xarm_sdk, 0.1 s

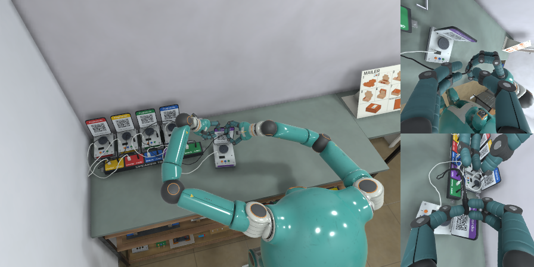R 544 209 246, 45 70 -55, 76 1 64, 5, tips 0 -13 129, 12 9 130, -12 9 131. L 532 267 295, 18 -66 -73, 13 -72 68, 18, tips 0 18 146, 12 -17 147, -12 -17 147. Base. Camera -256 503 1388, 58 -12 -80, -21 -98 -1
right.set_servo_cartesian([544.1, 208.9, 246.0, 130.4, -32.2, 123.1])
right.set_gripper_position(35)
right.move_thumb(0.0, -13.2, 129.2)
right.move_index(11.5, 9.1, 130.1)
right.move_middle(-11.5, 9.0, 130.5)
left.set_servo_cartesian([532.0, 266.9, 294.6, 136.8, -2.6, 12.3])
left.set_gripper_position(121)
left.move_thumb(0.0, 18.1, 145.7)
left.move_index(11.5, -17.1, 146.8)
left.move_middle(-11.5, -16.9, 146.9)
base.move(0.0, 0.0, 0.0)

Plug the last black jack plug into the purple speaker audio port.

right.set_servo_cartesian([544.3, 208.8, 246.2, 130.4, -32.2, 123.1])
right.set_gripper_position(0)
right.move_thumb(0.0, -8.4, 126.5)
right.move_index(11.5, 5.8, 128.0)
right.move_middle(-11.5, 4.3, 128.3)
left.set_servo_cartesian([530.0, 263.7, 293.7, 136.6, -2.5, 12.3])
left.set_gripper_position(123)
left.move_thumb(0.0, 18.0, 145.8)
left.move_index(11.5, -17.3, 147.4)
left.move_middle(-11.5, -16.8, 147.0)
base.move(0.1, 0.1, 0.0)
